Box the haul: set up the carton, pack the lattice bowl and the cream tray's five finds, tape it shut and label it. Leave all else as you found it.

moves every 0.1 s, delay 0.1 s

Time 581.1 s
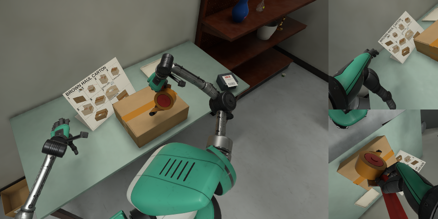C553 R498682425521569569435563457000t535545620i523559625m503551624r488549619l473552608e569678393 L395703358497598519544518412096t515536606i521370607m504370608r487369604l469375584e393682246

B500472509
B500467510
B500463512
B500458513
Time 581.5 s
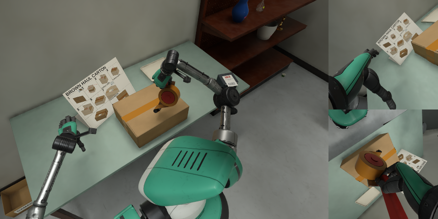C553 R503683431519569570436563455000t535545620i523559625m503551624r488549619l473552608e575678400 L402703362496598519546518413096t515536606i521370607m504370608r487369604l469375584e403682250

L502499500 B500454515
B501450516
B501447517
B501444518
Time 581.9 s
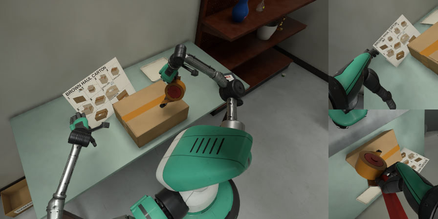C553 R513683443516569570438563452000t535545620i523559625m503551624r488549619l473552608e587678417 L415702369495598519550518415096t515536606i521370607m504370608r487369604l469375584e423682258

B500440519
B500437520
B500435520
B501433521
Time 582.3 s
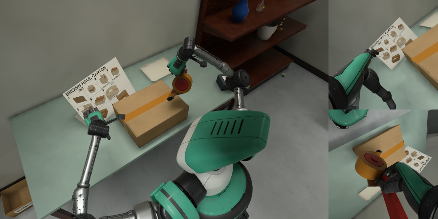C553 R521683455513569571441563449000t535545620i523559625m503551624r488549619l473552608e596678431 L427703377495598518554518418096t515536606i521370607m504370608r487369604l469375584e438682265

B501431522
B501429523
B501428523
B501427523
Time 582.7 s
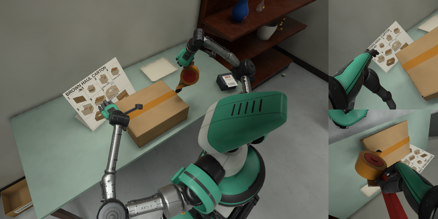C553 R532683472508569572444563446000t535545620i523559625m503551624r488549619l473552608e608678452 L443703388494598518559518421096t515536606i521370607m504370608r487369604l469375584e461682277

B501427523
B501427523
B502427523
R500499499 B501428523
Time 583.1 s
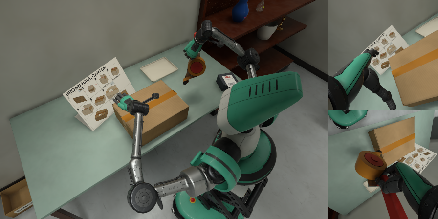C553 R543683491504569572447563442000t535545620i523559625m503551624r488549619l473552608e619678475 L459702401492598518563518425096t515536606i521370607m504370608r487369604l469375584e484682292

B501429523
B501430522
B501431522
B501434521
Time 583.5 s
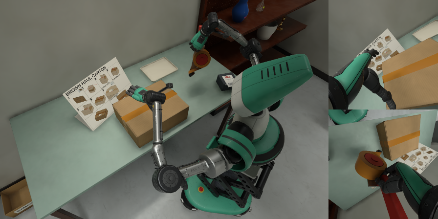C553 R553683512499569572452563439000t535545620i523559625m503551624r488549619l473552608e631678505 L476702417491598517569518430096t515536606i521370607m504370608r487369604l469375584e510682311

B501436521
B501438519
B500441519
B500445517
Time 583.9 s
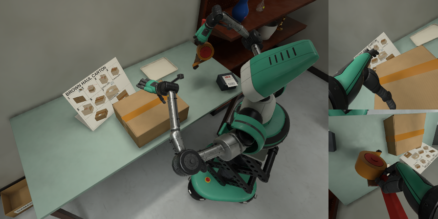C553 R559683527495569572455563436000t535545620i523559625m503551624r488549619l473552608e637678521 L487703428490598516572518433096t515536606i521370607m504370608r487369604l469375584e524682322

B500448517
B501452515
B501456514
B500460512
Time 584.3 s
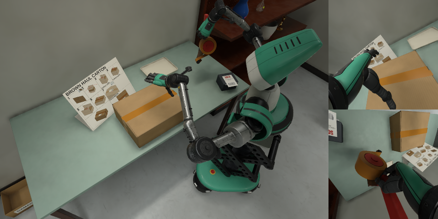C553 R565683543491569572458563434000t535545620i523559625m503551624r488549619l473552608e643678543 L498702441489598516575518437096t515536606i521370607m504370608r487369604l469375584e541682338

B500464512
B500469510
B500473508
B500478507
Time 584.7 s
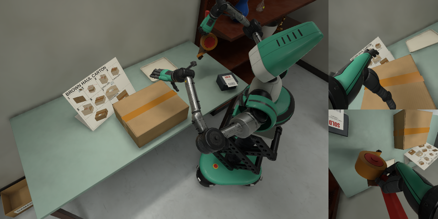C553 R567683552489569571460563433000t535545620i523559625m503551624r488549619l473552608e645678552 L503702448489598515577518439096t515536606i521370607m504370608r487369604l469375584e548682345

B500483506
B500488504
B500493502
hold
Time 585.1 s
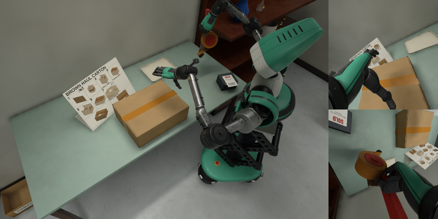C553 R569683557488569571461563432000t535545620i523559625m503551624r488549619l473552608e647678559 L506703452489598515578518440096t515536606i521370607m504370608r487369604l469375584e554682350

hold
R508514485497499500500
R517531473493498501500
R524542467491498501500
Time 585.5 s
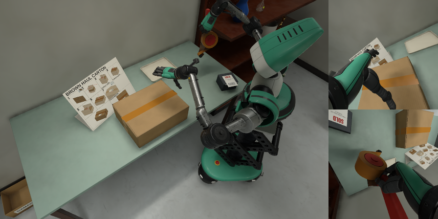C553 R569684556487570570461562432000t535545620i523559625m503551624r488549619l473552608e648679559 L506703452489598515578518441096t515536606i521370607m504370608r487369604l469375584e554682350

R524541467491498501500
R523542467491498500500
R520542469491498500500
R516542476491498500500
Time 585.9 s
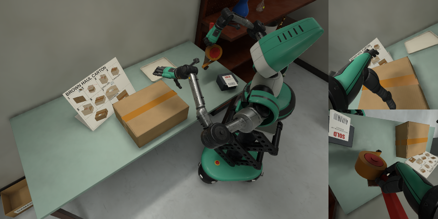C553 R579704541484578561463552423000t535545620i523559625m503551624r488549619l473552608e662688563 L506703452489598515578518440096t515536606i521370607m504370608r487369604l469375584e554682350

R511541485492499500500e524510500
R506541495494500499500e522508500
R502541501495500499500
R500541504495500499500
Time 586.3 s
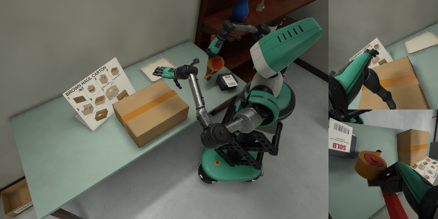C553 R583719536483582554463546419000t535545620i523559625m503551624r488549619l473552608e669691563 L506703452489598515578518440096t515536606i521370607m504370608r487369604l469375584e554682350

R499540506494500499500
R498536514490500499500
R497532524483499497500
R496529532477499496500
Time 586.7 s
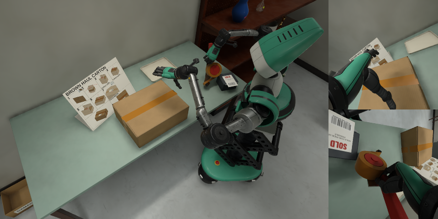C553 R583736538485587547464540415000t535545620i523559625m503551624r488549619l473552608e674695562 L506703452489598515578518440096t515536606i521370607m504370608r487369604l469375584e554682350

R495528534474500496500
R494529533474500496500
R494530531474500496500
R495533528473500496500
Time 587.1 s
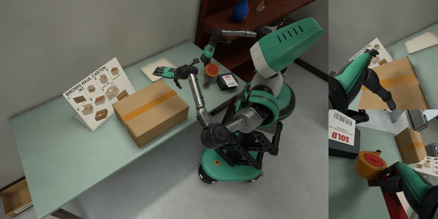C553 R581748550489598516466512407000t535545620i523559625m503551624r488549619l473552608e674699562 L506703452489598515578518440096t515536606i521370607m504370608r487369604l469375584e554682350

R497536524473500496500
R497535519476500496500
R498531515479500496500e466519496
R498529512481500496500
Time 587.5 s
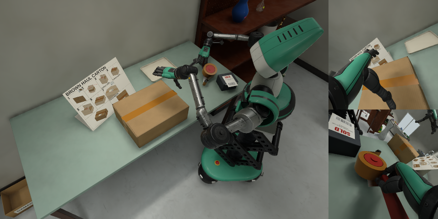C553 R579764559495597477465477409000t535545620i523558625m503551624r488549619l473552608e659709561 L506703452489598515578518440096t515536606i521370607m504370608r487369604l469375584e554682350

R499527510483500496500
R499518505489500498500
R500506502
R501499500
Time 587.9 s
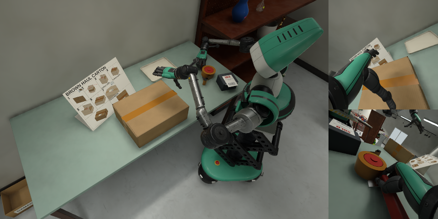C553 R579773561498591459464461415000t535544620i523558625m503551624r488549619l473552608e649715559 L506703452489598515578518440096t515536606i521370607m504370608r487369604l469375584e554682350

R502498499500500499500
hold
R500500500t487521490i497484493m502495497r500502501l499503501
Rt485503499i497497498m501507500r499513503l496513502
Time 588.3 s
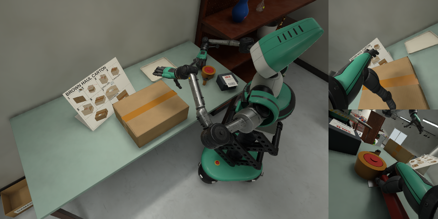C553 R579773561498591459464461415000t534544620i523558625m503551624r488549619l473552608e649715559 L506703452489598515578518440096t515536606i521370607m504370608r487369604l469375584e554682350

Rt485479504i499513500m500521502r500519502l499519502
Rt482471504i500514500m500521501r500521501l500523500
Rt484468504i500519500m500516500
Rt487474500i499516499m501511499r500511500l501510499
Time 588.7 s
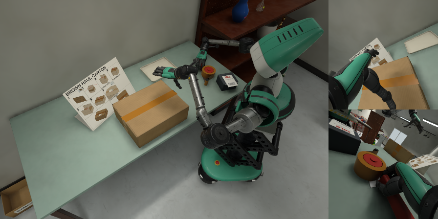C553 R579773561499591459464461415022t523532623i522568625m503569626r487568622l471571610e649715558 L506703452489598515578518440096t515536606i521370607m504370608r487369604l469375584e554682350

Rt492484500i499512499m501506500
Rt493486500m501502500
R501494501t495488500
R501477501t495487500i500501500
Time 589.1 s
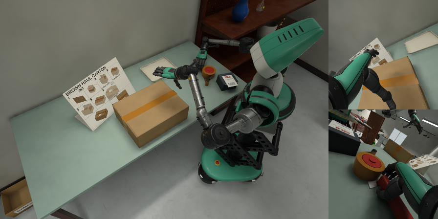C553 R579772561499591459464461415048t515518623i520584624m504579625r487578622l472581609e649715559 L506703452489598516578518440096t515536606i521370607m504370608r487369604l469375584e554682350

R500465501501502500500t498492501i500499501
R500462501503507499500t503505501i500496501
R501471501505515497500t504506501i501495501l500499500
R501481503508525495500t504505500i501495500e543480506
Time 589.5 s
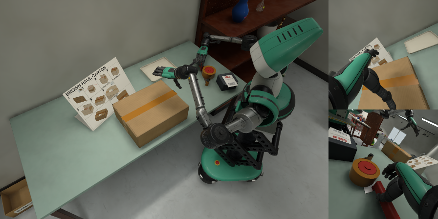C553 R579761562498592461461463416059t511507624i520583625m504578625r487578622l472581609e655711561 L506703452489598515578518440096t515536606i521370607m504370608r487369604l469375584e554682350

R500490504511531493500t502505500i500496500m500499500r500499500e547478503
R500493505512534493500t501502500i500499500
R499493504512535493500t501509500i500496500m500497500
R499494504512535493500t500502500i500499500m500499500
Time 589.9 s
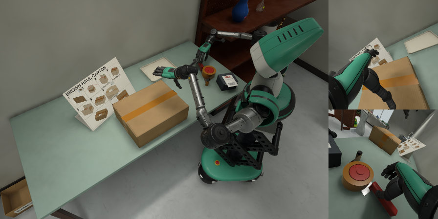C553 R579756564494597476429479433049t515514624i521578625m504578625r487578622l472580609e671703562 L506702452489598515578518440096t515536606i521370607m504370608r487369604l469375584e554682350

R498494504513534493500t500503500i500498500m500499500r500499500l501499500
R498494504513534493500t500499500
R498494503510527495500l500499500
R498496501505515498500
